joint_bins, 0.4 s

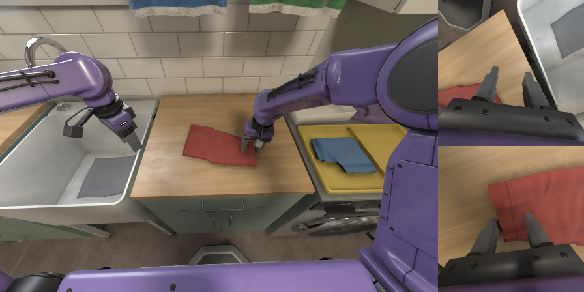R joints 149 -5 10 104 19 -49 26, 495 -140 72, 2 10 -99, 11 99 10, 51. L joints 154 51 37 114 -27 -97 33, 440 256 192, 0 0 -100, 63 78 0, 45. Torso joints 705. Base. Head -2 52. Camera 125 -2 564, 62 -2 -79, -3 -100 0

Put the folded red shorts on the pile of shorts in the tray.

125 127 128 128 127 131 127 137 128 129 128 128 128 128 128 122 128 128 128 128 128 128
